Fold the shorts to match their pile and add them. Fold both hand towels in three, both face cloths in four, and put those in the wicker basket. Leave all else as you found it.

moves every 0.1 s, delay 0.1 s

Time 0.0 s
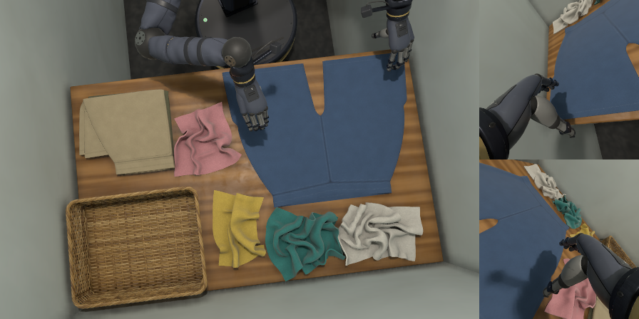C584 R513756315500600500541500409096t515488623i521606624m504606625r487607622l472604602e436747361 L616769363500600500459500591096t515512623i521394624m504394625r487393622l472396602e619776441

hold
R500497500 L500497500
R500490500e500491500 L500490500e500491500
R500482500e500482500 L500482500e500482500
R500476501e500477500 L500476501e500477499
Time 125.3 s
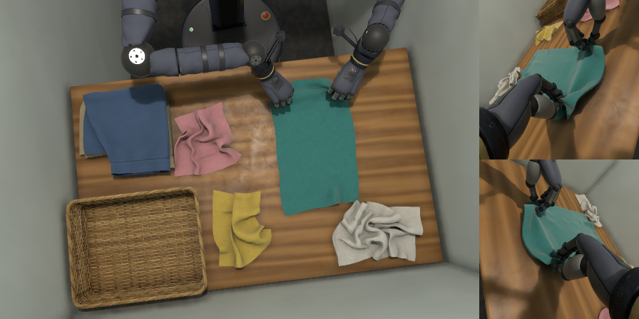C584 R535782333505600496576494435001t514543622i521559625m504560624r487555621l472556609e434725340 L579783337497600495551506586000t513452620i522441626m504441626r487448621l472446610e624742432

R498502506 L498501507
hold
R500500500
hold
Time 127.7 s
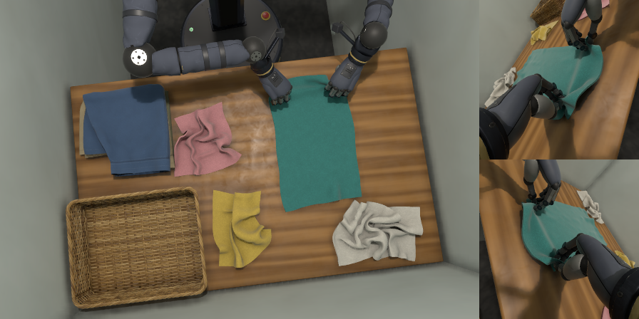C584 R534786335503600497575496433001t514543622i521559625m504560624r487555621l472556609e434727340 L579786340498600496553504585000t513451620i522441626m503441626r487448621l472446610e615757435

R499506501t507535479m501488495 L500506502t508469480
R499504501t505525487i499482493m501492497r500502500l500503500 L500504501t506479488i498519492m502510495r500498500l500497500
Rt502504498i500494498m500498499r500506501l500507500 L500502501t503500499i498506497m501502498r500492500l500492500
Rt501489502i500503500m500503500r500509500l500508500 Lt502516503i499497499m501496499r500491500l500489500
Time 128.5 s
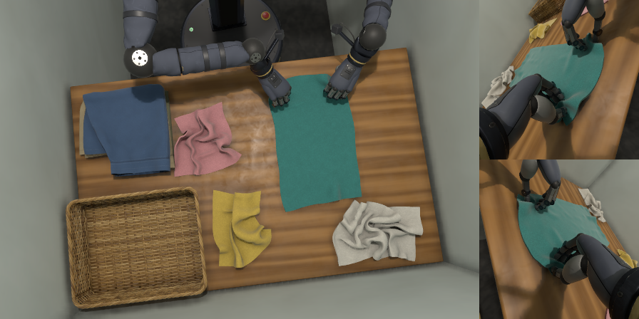C584 R534788336503600497575496433019t515530624i521564625m504564625r487564621l472566609e434729341 L579788341498600497553504585020t515470624i521436625m504436625r487436621l472435610e615758436

Rt500495501i500502500m500502500r500503500l500503500 Lt500504500i500498500m500498500r500497500l500497500
Rm500502500 Lt500504500
Rt500493501i500505501m500505500r500505500l500505500 Lt500506500i500496500m500496500r500496500l500495500
Ri500504500 Lt500506500r500497500l500496500
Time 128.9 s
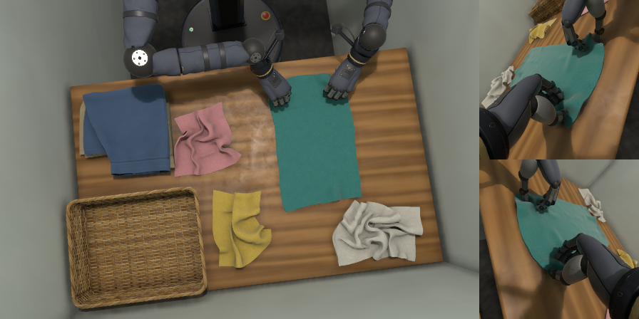C584 R534788336503600497574496433025t515525625i521566625m504566625r487566621l472569609e434729341 L579788341498600497553504585026t515474624i521434625m504434625r487433621l472432610e615758436

Rt500495500
hold
Rt500496499i500503500m500503500r500503500l501503500 Lt500504500i500497500m500497500r500497500l500497500
Li500497500r500497500
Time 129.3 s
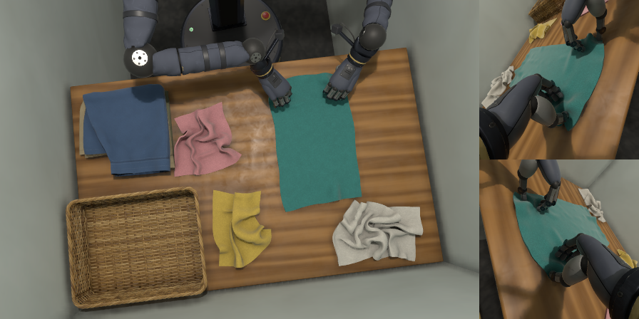C584 R534788336503600498575496433033t515521625i521569625m504569625r487569621l472572609e434729341 L579788341498600497553504585033t515479624i521431625m504431625r487431621l472429610e615758436

Rt500495499i500505500m500505500r500505500l500505500 Lt500506500i500495500m500495500r500495500l501495500
Rr500504500 Li500496500m500496500r500496500
hold
Rl500501500 Lt500502500
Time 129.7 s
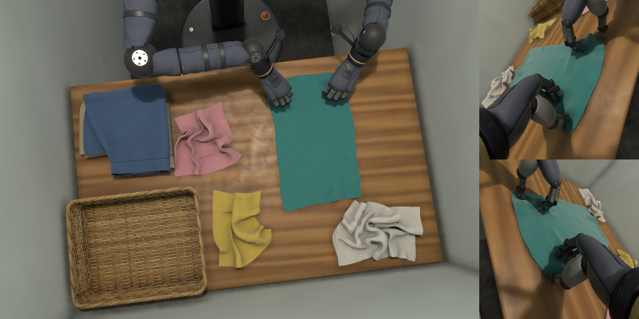C584 R534788336503600498575496433043t515517624i521574625m504574625r487574621l472577609e435729341 L579788341498600497553504585043t515483624i521426625m504426625r487426621l473424610e615758436

Rt501497501i500503500m500503500r500503500l500503500 Lt500504500i500497500m500497500r500497500l500497500
hold
Rt501494501i500505500m500505500r500505500l500505500 Lt500505500i500495500m500495500r500495500l500495500
Lt500505500
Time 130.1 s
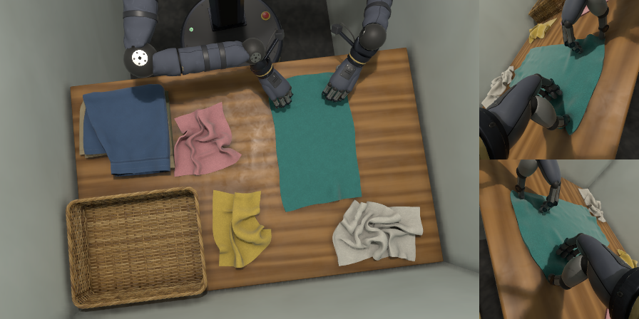C584 R534788336503600498575496433048t515514624i521577625m504577625r487577621l472579609e434729341 L579788341498600497553504585048t515486624i521423625m504423625r487423621l473421610e615758436

hold
hold
Rt500497500i500502500m500502500r500502500l500502500 Lt501503500i500498500m500498500r500498500l500497500
Lt501502500
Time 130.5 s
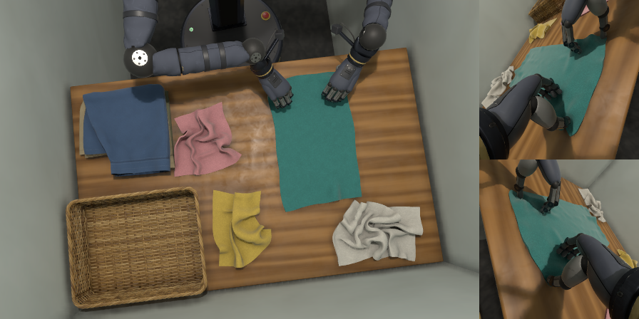C584 R534788336503600498575496433054t516511625i521580625m504580625r487580621l472582609e435729341 L579788341498600497553504585055t515490624i521420625m504420625r487420621l473418610e615758436

Rt500498499 Lt501501500
hold
R500499500t499500499i500501500m500501500r500501500 L500499500i500499500m500499500r500499500
R500495500500501500500e501493498 L500495500500499500500
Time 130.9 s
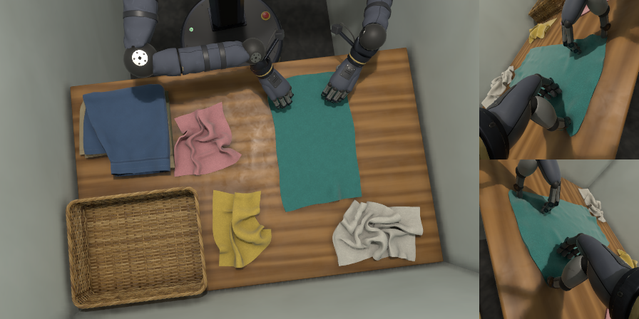C584 R534788336503600498575496433057t515509624i521581625m504581625r487582621l472584609e435729341 L579788341498600497553504585057t515491624i521419625m504418625r487418621l473415610e615758436

R500490500499502500500t499500500i500502500m500502500r500502500l500501500e501492498 L500490500499498500500i500498500m500498500r500498500l500499500
R500484499499504499500t500501501i500501500e500492498 L500484499499496500500t500499500m500499500
R500479498499506498500t500500501i500502500m500502500r500502500l500503500 L500480497498494501500t500501500i500498500m500498500r500498500l500498500
R500479495499507499500m500502500 L501479494498493501500
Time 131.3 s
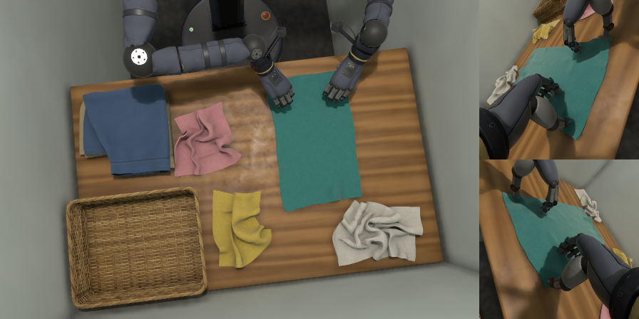C584 R534783335504600497571495430059t515509624i521583625m504583625r487584621l472585609e435726340 L579783340498600496549505587059t515491624i521417625m504417625r487416621l473414610e616757435

R501482491499509499500t500498500i500503500m500503500r500503500l501502500 L502481491499491501500t500502500i500497500m500497500r500497500l500498500
R503487480499512499500l501501500 L504486481499488501500i500498500
R504491468499515500500t500498500i500503500m500502500r500503500l500502500 L507491469499486500500t500502500i500497500m500497500l500498499
R505494460500514500500 L509495460500487500500r500499500
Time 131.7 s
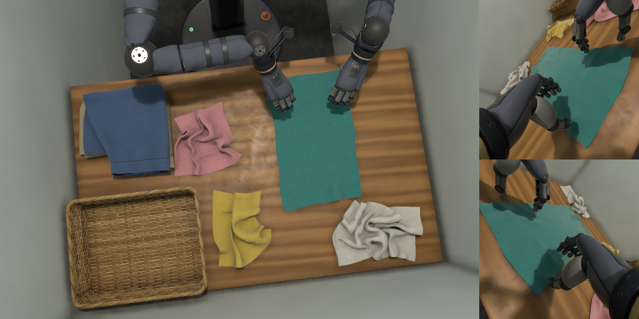C584 R535776329505600494560493420063t515508624i521586625m504586625r487586621l473588609e437724339 L580776334497600493535507593063t515492624i521414625m504414625r487414621l472412610e615757431

R506496456500512500500t500498500m500502500e513494499 L510496456500489500500t500502500r500498500l500498499
R506497456500511500500e515493499 L511497456500491499500i500499500
R506497456499510500500t500498500i500501500r500501500l500501500 L511497456500491499500i500499500m500499500
R506497456499508500500 L511497456499492500500
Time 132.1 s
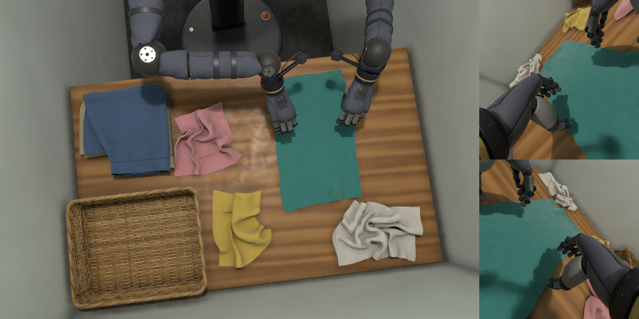C584 R537774310503600494544494410066t515506624i521587625m504588625r487588621l472590609e443721339 L585774315499600494520506598066t515494624i521413625m504413625r487412621l473414610e610758415

R505498455499508500500i500502500m500501500r500502500l500502499 L510498456499492500500t500501500i500499500m500498500r500499500l499495499
R505498455500508500500 L511499456499492499500i500499500
R506499457500508500500t500499500m500501500e524497504 L511499457499493499500t500502500i500499500r500499500
R505499465499506500500e521496504 L509499465499495499500i500499500
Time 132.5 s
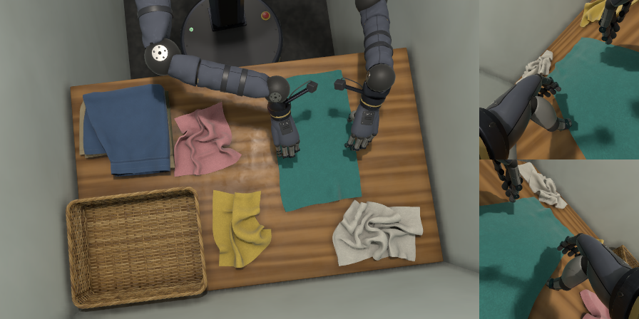C584 R539773291502600494533494406069t515505624i521589625m504589625r487589621l473589609e451721340 L589773296499600494508507599068t515495624i521412626m504411625r487411621l472410609e603755399

R503499475499504499500e515498503 L506500475499496500500
R501499487499502499500 L503500487
R501499496499501500500
hold
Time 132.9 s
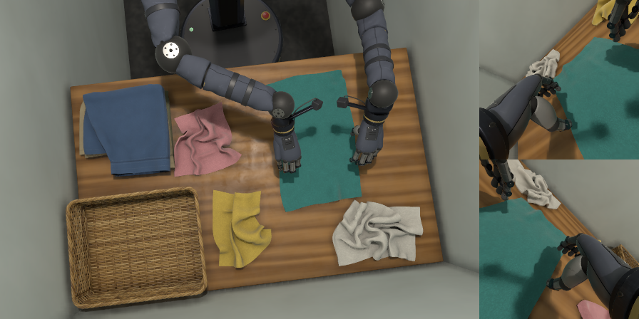C584 R541773282502600494528494404069t515505624i521589625m504589625r487590621l473588609e458720341 L592773287499600493503507600070t515496624i521411626m504411625r487411621l472409608e598750390

R500500501
R499501500 L500501500
R500504496 L500504498
R501508492501499500500 L500507496501499500500
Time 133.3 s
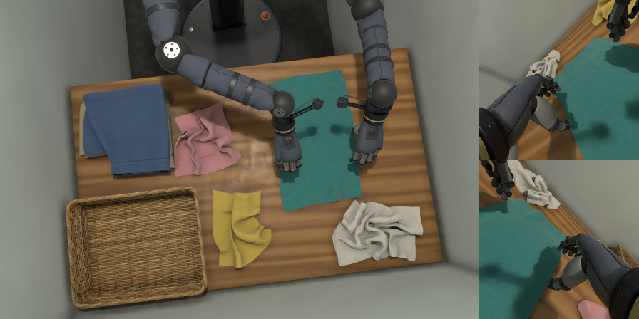C584 R541773281502600493528493404069t515505624i521589625m504589625r487590621l473588609e458720341 L592773287499600493503507600070t515496624i521411626m504411625r487411621l472409608e598751390

R502512488501498500500 L500512494502499500500
R503515485501498501500 L500516493502499499500
R503518484502498501500 L500518493502499499500
R503519487502497500500 L500518493502499500500
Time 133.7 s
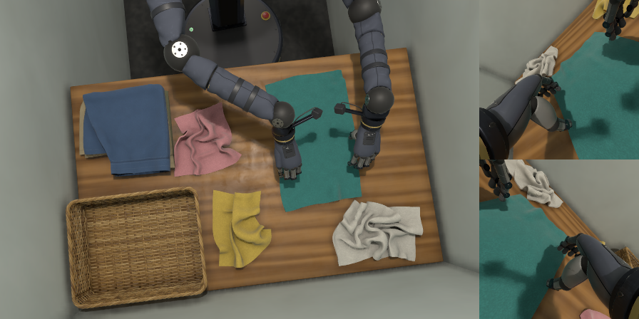C584 R542779276501600495530495405069t515505624i521589625m504589625r487590621l473588609e463722343 L592779284500600495502505600070t515496624i521411626m504411625r487411621l472409608e596751388

R501515492501498500500 L501515496
R500510497501499500500 L500511499501500500500
R500508499 L500508500
R500507500 L500506500
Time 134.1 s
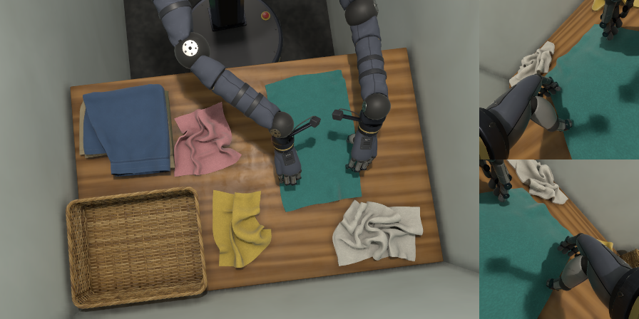C584 R542785273501600498533498406069t515505624i521589625m504589625r487590621l473588609e469725346 L592785283500600498501502600070t515496624i521411626m504411625r487411621l472409608e593751387

R500506500 L500506500
R500506500 L500507500
R500505500 L500506500
R500504500 L500504501
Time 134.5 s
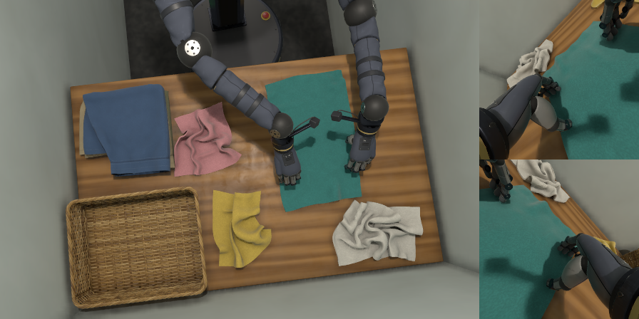C584 R542788273501600498533498406069t515505624i521589625m504589625r487590621l473588609e471727347 L592788283500600498501502600070t515496624i521411626m504411625r487411621l472409608e593752387

hold
hold
R500502500
Rt501499500m500501500
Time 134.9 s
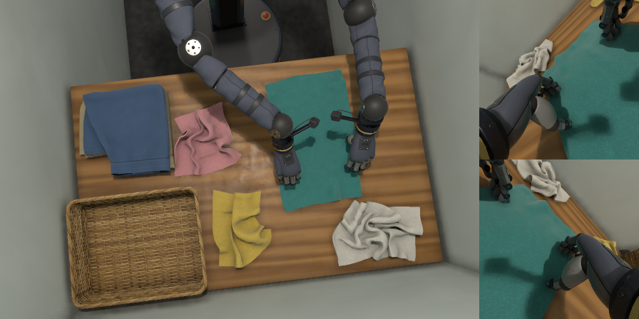C584 R542788273501600498533498405070t515505624i521589625m504589625r487590621l473588609e471727347 L592788283500600498502502600070t515496624i521411626m504411625r487411621l472409608e593752387

Lt500500501
hold
Rt501500500i500499500r500497500l499500500 Lt500498500i500502500m500502500r500502500l500502501
Rt501513500i500493500m500496500r500494500l500497500 Lt500486500i500506500m500503500r500505500l500505501
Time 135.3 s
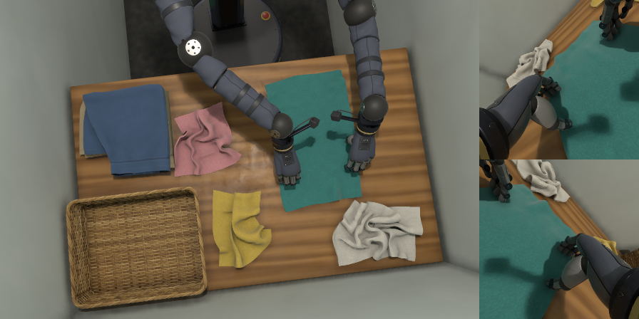C584 R542788273501600498533498405070t515505624i521589625m504589625r487590621l473588609e471727347 L592788283500600498502502600070t515495625i521411626m504411625r487411621l472409608e593752387

Rt501527498i499485500m500492500l500497500 Lt502470496i499515499m500508499
R500502500499500500500t503543491i499477498m500487498r500495500l500499499 Lt503454489i499523497m500512498r500504500l500504500
Rt504545485i499474495m500484497r500493500l499497498 Lt504456484i499525495m500516497r500507500l500506500
Rt503528489i500480495m500484497r500487500l499491498 L500501499499500500500t502474490i500519496m500516498r500513500l500512500
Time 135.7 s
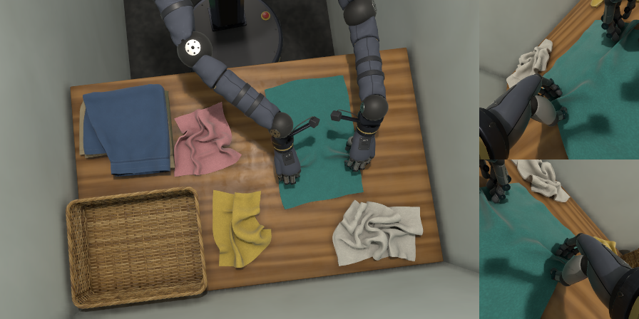C584 R542788273501600497533497406025t516536621i520571625m504579624r487583621l474582611e471727347 L592789283500600498501502600021t517461619i520429624m504421624r487416621l472415609e593752387

Rt501509496i500489497m500488499r500488500l499491499 L500500500t501493498i500510498m500512499r500513500
Rt499496503i500496500m500497501r500493500l499497499 Lt499506504i500503500m500503501r500507500
Rt498483506i500503501m500503502r501500500 Lt498519507i500497501m500497502r500501500l500501500
Rt497471508i501511502m500509502r500506500l500506499 Lt497531509i500489502m500491503r500494500l500495500
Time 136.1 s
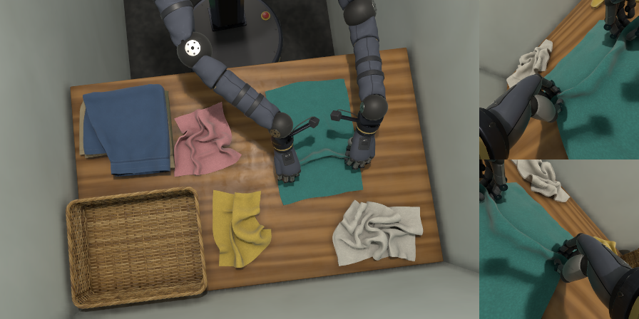C584 R542789273501600497533497406005t518546617i520565624m504568623r487571621l472574610e471728347 L592789283500600497501503600004t517452617i520435623m504433623r487429621l472426610e593752387

Rt498476506i501508502m500504502r500502500l500501500 Lt498525506i501492502m500496502r500499500l500499500
Rt499483503i501509502m500505502r500502500l500501500 Lt499516503i501491502m500495502r500498500l500498500
R500502500499500500500t499493501i500503501m500500501r500497500l500497500 L500502500500500500500t500507501i501498501m500500501r500503500l500503500
R500502500m500499500
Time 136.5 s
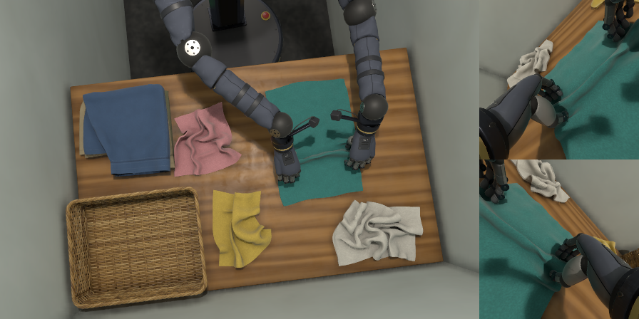C584 R542788273501600497533497406038t515521624i521574626m504574626r487574621l472576609e471727347 L592788283500600497501503600038t515479624i521425626m504426626r487426622l472423610e593752387

Rt500501501i500496500m500496500r500496500l500496500 L500502500499500500500t500498501i500505500m500504500r500504500
Rt501516497i500490498m500495499r500495500l500495500 Lt501484497i499509498m500505498r500506500l500506500
Rt503533489i499481495m500491497r500495500l500495500 Lt503467489i499518495m500509496
R500503500499500500500t505546479i499475491m501487495r500495500l500495500 Lt506454478i499525491m500513495r500505500l500507500
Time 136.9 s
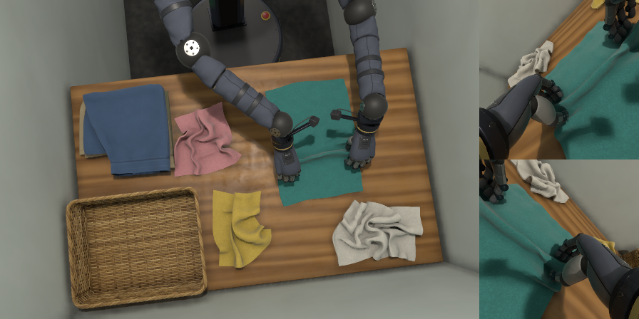C584 R542788273501600496533496406026t515528624i521568625m504570625r487570621l472572609e470727346 L592788283500600496501504600026t515472624i521432625m504430625r487431622l472428610e593753388

Rt505534482m501488496r500495500l500495500 L500501499499500500500t505466482i499519493r500504500
R499499500499500499500t503524487i500484494m500491497r500495500l500495500 Lt503478488i499516495m500509498r500504500l500504500
Ri499482494m500492498r500496500l500495500 L500500501499500500500t503478488i499517494m501507498r500504500l500504500
R500500500t503524487m500491498r500496500 L500500501499500500500t504477487i500519493m501508498r500504500l500504500
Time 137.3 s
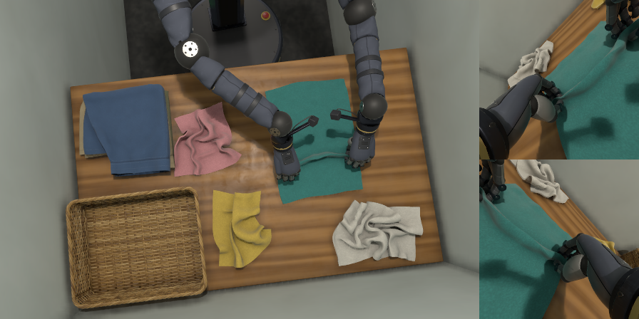C584 R542788273502600495533494406002t517546619i521562623m504563623r487563621l472566609e469728346 L592789283500600495502505600000t516453618i520439623m504439623r487436622l472434610e593753388

R500501500499500500500t503525486i499479493m500490498r500497500l500497500 L500501500499500500500t504476486i500520493m501509498r500504500l501504500
Rt504526485i500478492m500490497r500496500l501497500 L500501500499500500500i500521492m500510497r500504500l501503500
R500500500499500500500t504527484m501489496l501497500 L500501500499500500500t504475485m500510497l500503500
Rt503528483i498477491m501488496r500497500l500497500 Li501522491m500511496r500503500l500503499
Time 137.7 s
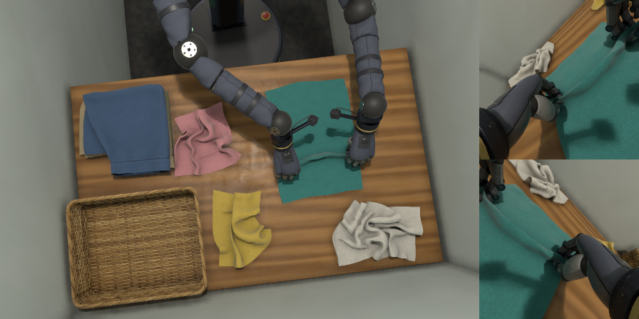C584 R542789273502600494533493406001t517545620i523561625m504561624r487559621l472562609e468728346 L592789283500600493502507600000t516453619i519439624m504440624r487441622l473439610e593754389

R500501500l500497500 Lt505474484
Rm500488495r500498500 Lt504474484i500523491
Rt503530482m500486494r500498500l500498500 Lt502473484i494522491m501510496r500502500l500501500
Rr500498500 Ll500502500
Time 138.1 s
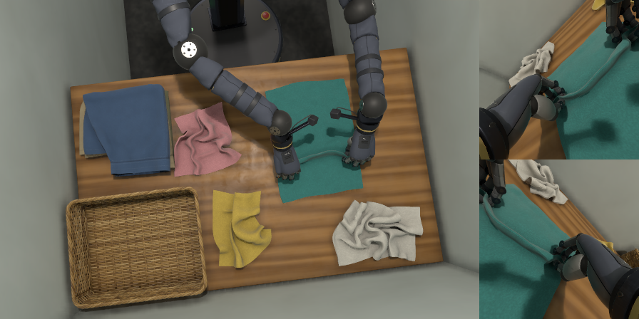C584 R542789273502600493533493406000t517545620i529557624m505562625r487557622l473558609e468728346 L592789283500600493502507600000t520452619i530441624m504443623r487443622l473441609e593754389

Rr500498500l500499500 Lt501473483r500502500
Ri490481492l500499500 Lt504473483i496525490m501510496l500502500
Rt504530482l500499500
Ri492479491m501485494r500499500l500499500 Lr500501500
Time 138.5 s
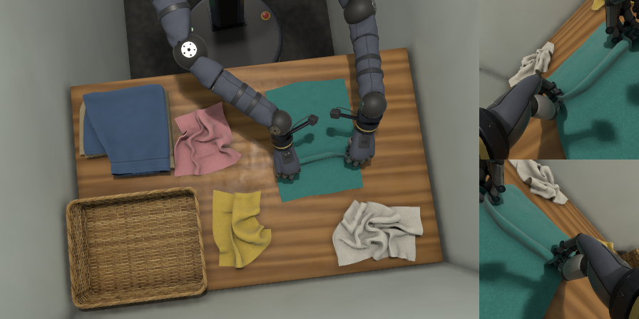C584 R542788273502600493533493406000t515547620i525559625m504561625r487555622l472557609e468728346 L592789283500600493502507600000t517451619i523439625m503443624r487445622l472443609e593754389

Ri497476489r500498500l500499500 L500501500t504472482i496526489m501511496r500502500l500501500
R498501499500500500500i500475489 Lm501511495
Rl500499500 Ll500502500
R499501499 Lt505471481i498527488m502511495
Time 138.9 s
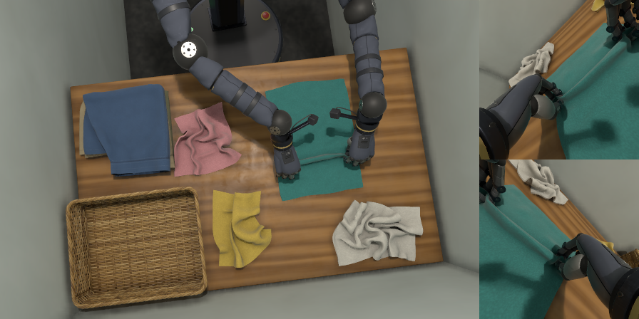C584 R542788273503600493533493406000t513547620i521560625m505561626r487554622l472556609e468728346 L591788283500600492502508600000t516451620i521439626m503444624r487447622l472445609e593754389

Rt508530481
L502500500r500501500
R499497499499501500500 L502497500
R498491500 L501492501499500500500
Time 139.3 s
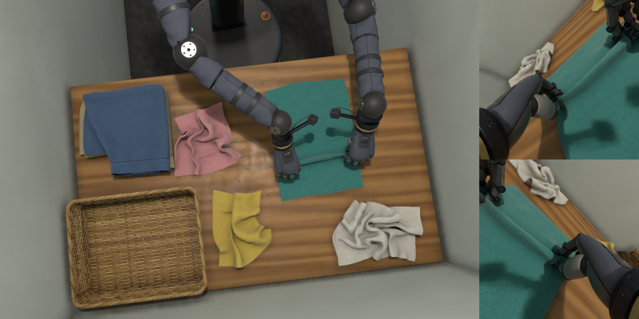C584 R542788273503600493533493406000t513547620i521560625m505561626r487554622l472555609e468728346 L592788283500600493502507600000t516451620i522439626m503444624r487448622l472446609e593754389

R498484502498500499500e488490493 L501484502497500500500
R498479504496500499500 L501479504496499500500
R497477505496501499500 L501476506496499500500
R497477507496501498500 L501477508496500500500
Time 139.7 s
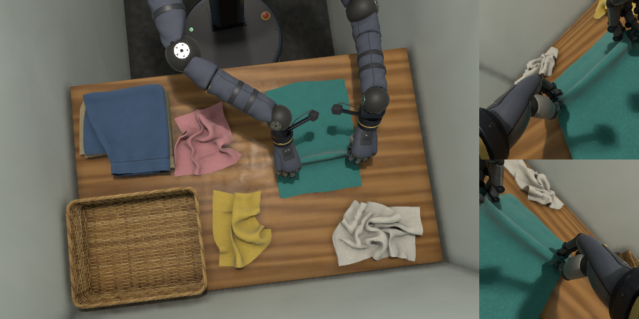C584 R542782274504599489532488406000t513547620i521560625m505561626r487554622l472555609e464725343 L591782284500599489501511599000t516451620i522439626m503444624r487448622l472446609e595754391

R497478508496501498500 L501478509495500500500
R497479510495501499500 L501479510495500500500
R497480513494501498500i499475488m500485493 L501480512494500500500
R496482515493501498500 L501481515493500500500
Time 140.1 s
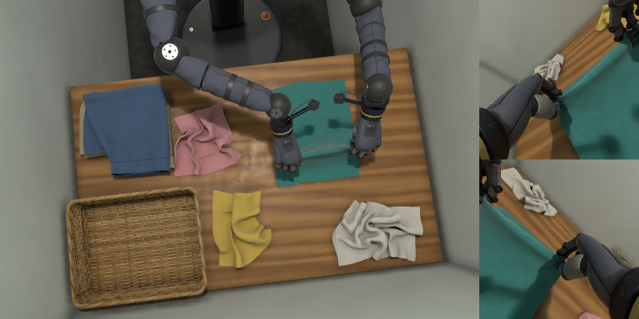C584 R541773278506598482531481407000t513547620i521560625m505561626r487554622l472555609e457722341 L591773288499598482502518598000t516451620i522439626m503444624r487448622l472446609e599755395

R496484516493501498500 L500484517492500500500
R496485518494501498500e485493497 L500485519493500499500m501512495
R496487519494501498500 L500487520493499500500
R496489520493501498500 L500489521493499500500t505471481
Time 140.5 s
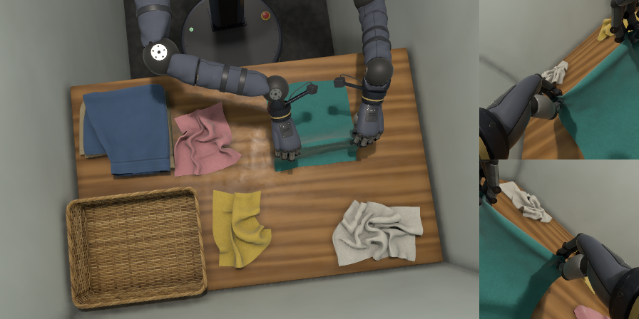C584 R540766285509596472529471409000t513548620i521560625m504561626r487554622l472555609e450720340 L590766295500596471502529596000t516451620i522439626m503444625r487448622l472446609e603758403

R496493522493501498500 L500493521493500500500
R496496522493501498500 L500495522493500500500l500501500
R496499523493501498500 L500499523492500500500i498528487
R496502523493501498500e495503500 L499502523492500500500
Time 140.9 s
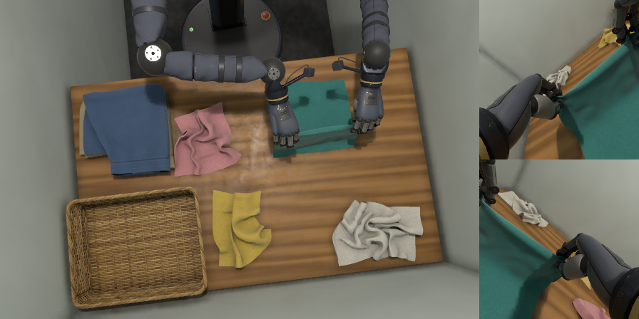C584 R539763294512592463527461412000t513548620i521560625m504561626r487554622l472555609e446721339 L589764303499592461501539592000t516450620i522439626m503444625r487448622l472446609e606761414

R495505523493501499500 L499504523493500500500
R495506522493501499500 L499505523493499500500
R496507522494501498500 L500506523493499500500
R496508522493501498500 L500507522493500499500t505471481
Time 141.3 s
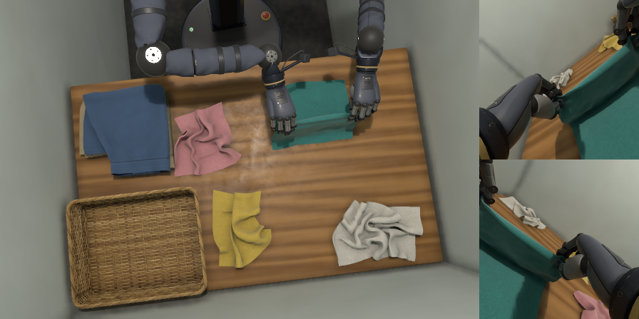C584 R538765304514587453525451416000t513548620i521560625m504561626r487554622l472555609e445723340 L588766313499587451501549587000t516450620i522439626m503444625r487448622l472447609e607766428

R496509522493501498500 L499508522493500499500
R496510521493500498500e503510503 L499510521492500500500
R496512520493500498500e504510503 L500511520493500500500
R497514519493501498500i499474488e505513504 L500512519493500500500
